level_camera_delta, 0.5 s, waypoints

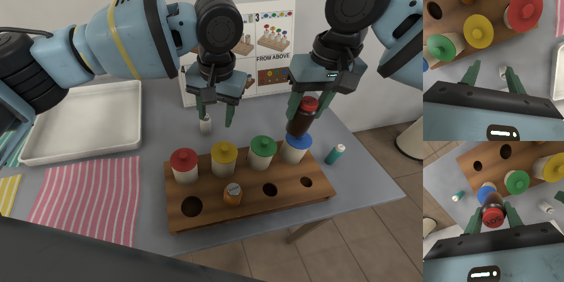R 199 296 311, 0 100 -1, -100 0 -5, 47. L 9 333 333, 0 100 1, -93 0 38, 56. Base. Head 12 52. Camera 489, 0 79 62, 100 0 0

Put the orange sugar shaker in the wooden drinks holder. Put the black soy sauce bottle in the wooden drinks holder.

R412499445500492500496 L476511585500500500500 E500500
